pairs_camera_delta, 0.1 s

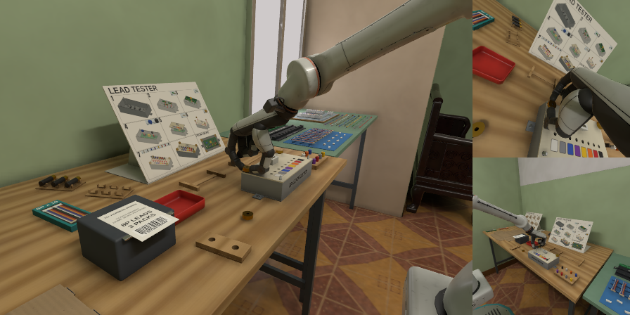R 30 39 741, -6 94 33, -73 -26 63, 6, tips 21 47 154, 27 85 156, 9 64 89, -14 61 80, -31 60 72. Base. Camera 317, 2 -95 -31

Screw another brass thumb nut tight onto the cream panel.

position x=+1 y=+0 z=+1 rotation rx=+0.0 ry=+0.5 rz=+0.1 grip=-6 thumb thumb_x=+1 thumb_y=+3 thumb_z=-1 index index_x=+0 index_y=-3 index_z=-1 middle middle_x=+0 middle_y=+0 middle_z=+0 ring ring_x=+0 ring_y=+0 ring_z=-1 little little_x=+1 little_y=-1 little_z=+0 | base forward=+0 left=+0 turn_left=+0.0
